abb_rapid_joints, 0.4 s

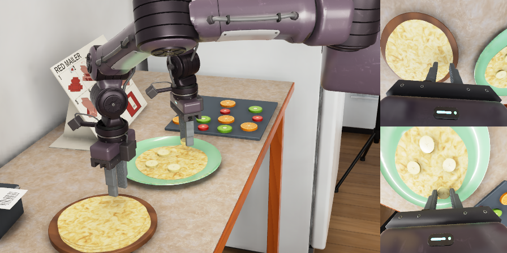R joints 86 15 -107 81 -71 -1 113, 493 -47 52, 0 -1 -100, 69 -73 0, 31. L joints 96 39 -121 84 -62 7 134, 532 251 61, 0 0 -100, -3 -100 0, 29. Torso joints 820. Base. Camera -18 1105 644, 36 -84 -41, -92 -38 -3
T_ROB_R: MoveAbsJ [85.6,15.3,-107.5,80.7,-71.2,-1.4,112.5], vmax, fine, tool0;
T_ROB_R: g_MoveTo 31.0;
T_ROB_L: MoveAbsJ [95.7,38.5,-121.4,83.6,-62.5,7.1,134.0], vmax, fine, tool0;
T_ROB_L: g_MoveTo 28.5;
Set_torso [819.9];
Set_base [0.0,0.0,0.0];

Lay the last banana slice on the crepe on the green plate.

T_ROB_R: MoveAbsJ [83.1,9.4,-110.1,75.7,-67.6,-1.5,113.8], vmax, fine, tool0;
T_ROB_R: g_MoveTo 47.0;
T_ROB_L: MoveAbsJ [95.9,38.6,-121.3,83.8,-62.7,7.2,134.1], vmax, fine, tool0;
Set_torso [817.6];
Set_base [-0.1,-0.1,0.0];
